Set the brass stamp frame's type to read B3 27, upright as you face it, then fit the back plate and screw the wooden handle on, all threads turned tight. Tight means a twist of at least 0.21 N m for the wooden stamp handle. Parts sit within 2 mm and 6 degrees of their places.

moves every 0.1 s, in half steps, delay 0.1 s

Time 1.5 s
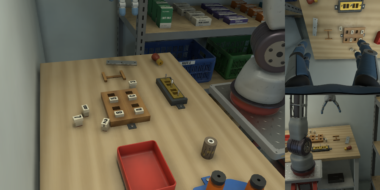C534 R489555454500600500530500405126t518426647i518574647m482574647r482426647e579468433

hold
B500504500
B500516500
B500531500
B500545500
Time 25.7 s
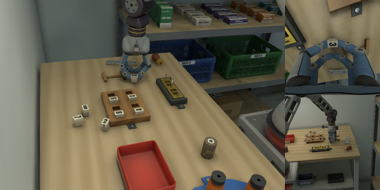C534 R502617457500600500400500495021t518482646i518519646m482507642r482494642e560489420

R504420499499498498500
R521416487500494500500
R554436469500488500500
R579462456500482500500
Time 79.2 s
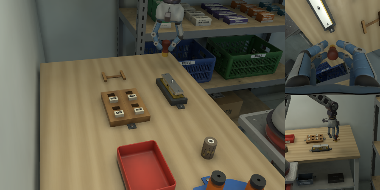C534 R529592465500600500400500509020t519482647i518518646m482522648r482479648e586474413

R525500424500408500500m500491497r500509497
R524500426500408500500m500490497
R523500429499408498500r500509497
R520504434499412498500m500489497r500510497
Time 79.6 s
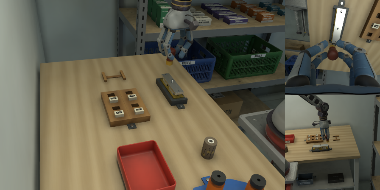C534 R534592449500600501416500446020t519482647i518518646m482521648r482479647e593469404

R516510443500422500500m500489496
R512522463498448501500m500488496r500511496
R506528484498476501500
R501522496m500488496
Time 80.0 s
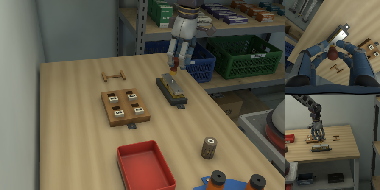C534 R538595437499600501456500410020t519482647i518518646m482521647r482479647e596468398

Rm500487496r500512496
Rm500487495
Rr500513496
R500500500499500498500m500486495
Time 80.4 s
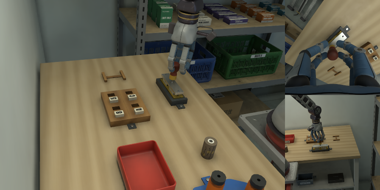C534 R538597437500600500458500409020t519482647i518518646m482521647r482479647e595468400

R498500501496500495500r500514495
R494500502494500493500m500486495
R494500502494500495500m500485495
Rr500515495
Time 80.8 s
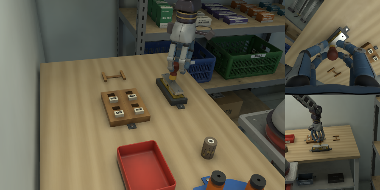C534 R537597437502600498458499409020t519482647i518518646m482521647r482479647e593469401

R500504500
R500508500m500484495r500516495
R500510500r500516494
R500508500m500484494
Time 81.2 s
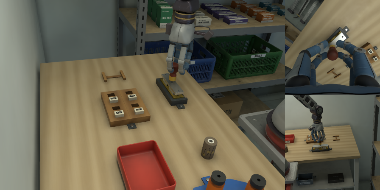C534 R537598437503600496458498409020t519482647i518518646m482520647r482479647e592469402

R500506500m500483494r500517494
hold
hold
Rm500482494r500518494
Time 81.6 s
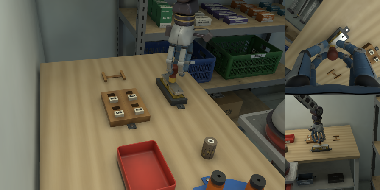C534 R537600437503600496458498409020t519482647i518518646m482520647r482479647e591470402

Rt500502500i500499500m500490497r500510497
R500500500t500501500m500495499r500504499
R500502500t500505498i500494498m500491497r500509497
R500504500t500509496i500487495m500485494r500515494
R500504500t500513494i500482492m500478491r500523491
R500504500i500486494m500478491
